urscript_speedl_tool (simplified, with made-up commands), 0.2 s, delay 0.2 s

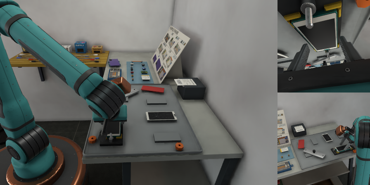R -90 432 540, -4 80 59, -100 0 -8, 67. Camera 473, 1 49 87, 100 -3 0

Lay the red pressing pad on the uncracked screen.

speedl(in_tool([-0.071, -0.019, -0.033, 0.04, -0.01, 0.08]), a=5)
rq_move(85)
